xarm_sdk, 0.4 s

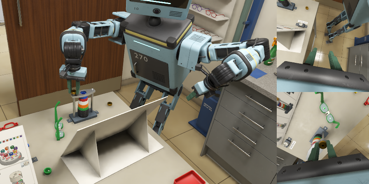R 628 -91 172, -2 0 -100, 49 -87 -1, 24. L 370 388 234, -19 -50 -84, -93 36 0, 40. Base. Camera 1400 677 888, -74 -41 -54, -55 83 12
right.set_servo_cartesian([628.3, -90.5, 171.7, -179.5, 0.8, 29.3])
right.set_gripper_position(187)
left.set_servo_cartesian([370.2, 388.3, 234.4, 179.8, -32.5, -110.8])
left.set_gripper_position(308)
base.move(0.0, 0.0, 0.0)

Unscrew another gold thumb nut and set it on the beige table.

right.set_servo_cartesian([606.2, -78.1, 207.2, -179.5, 0.8, 29.2])
right.set_gripper_position(94)
left.set_servo_cartesian([370.1, 388.3, 234.5, 179.8, -32.5, -110.8])
